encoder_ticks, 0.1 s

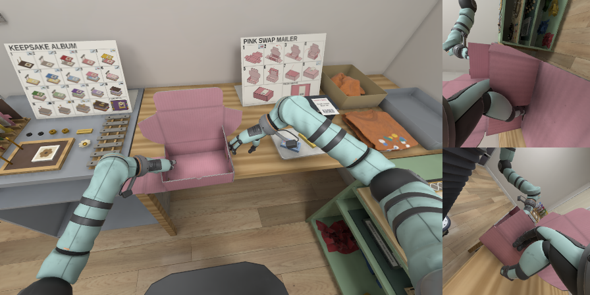R joints 47 48 -33 95 114 -83 -29, 498 -144 876, 9 10 -99, 1 99 10, 43, tips 13 13 105, 17 68 105, 4 69 105. L joints 24 21 -13 99 74 -73 -60, 524 121 796, 57 -7 -82, 0 100 -9, 0, tips 13 -35 104, 17 -44 104, 4 -44 105. Torso joints 231. Base. Head -8 43. Camera 145 -12 1349, 62 -10 -78, -14 -99 2
2578,2589,1673,3131,3348,1103,1714,43,13,13,105,17,68,105,4,69,105,2316,2287,1898,3174,2889,1216,1365,0,13,-35,104,17,-44,104,4,-44,105,231,0,0,2048,1957,2539

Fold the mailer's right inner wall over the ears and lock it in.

2568,2565,1683,3146,3304,1139,1691,55,13,7,105,17,72,105,4,76,105,2315,2284,1897,3164,2889,1222,1353,0,20,-74,77,16,-19,89,4,-29,96,230,0,0,2048,1957,2539
